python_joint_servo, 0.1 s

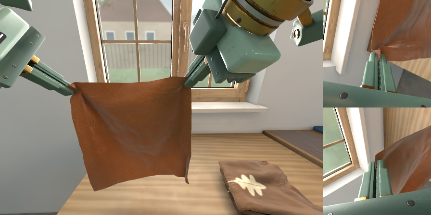R joints 155 31 -72 110 125 -109 12, 514 -60 1163, 76 26 -60, -57 -18 -80, 2. L joints 161 56 -82 114 -112 106 -61, 520 212 1144, 71 -22 -67, -69 -6 -72, 2. Torso joints 103. Base. Head 0 17. Camera 281 0 1175, 95 0 -30, 0 -100 0
right.servo_j([2.701, 0.548, -1.260, 1.927, 2.188, -1.909, 0.217])
right.gripper.move(0.002)
left.servo_j([2.813, 0.981, -1.439, 1.997, -1.957, 1.845, -1.062])
left.gripper.move(0.002)
torso.move(0.103)
base.move(0.000, 0.000, 0.000)
head.move(0.001, 0.302)

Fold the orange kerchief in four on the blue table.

right.servo_j([2.684, 0.575, -1.255, 1.969, 2.172, -1.856, 0.301])
right.gripper.move(0.000)
left.servo_j([2.827, 0.977, -1.417, 2.023, -2.047, 1.923, -1.108])
left.gripper.move(0.000)
head.move(0.000, 0.303)
